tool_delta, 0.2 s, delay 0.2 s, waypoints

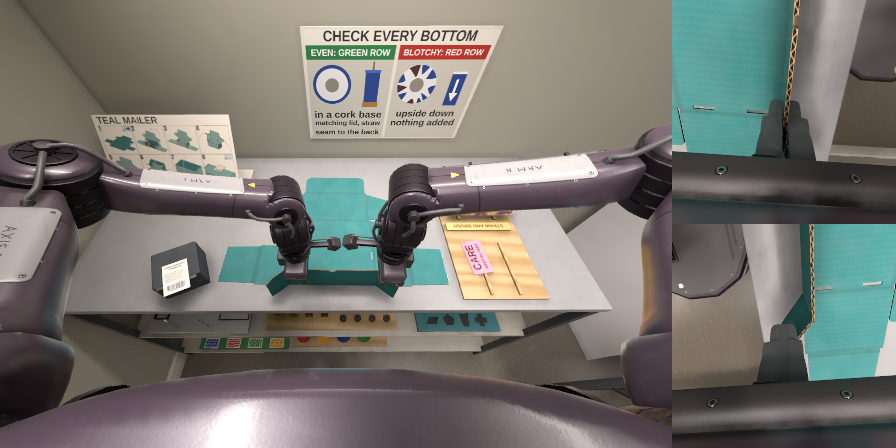R 113 570 251, 0 100 1, 2 -1 100, 0. L -89 627 283, 0 100 0, -1 0 -100, 3. Base. Head 0 54. Camera 706, 0 82 58, 100 0 0

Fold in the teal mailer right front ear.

R486485547501500499500 L499500500499500500498 B499500500 E499499
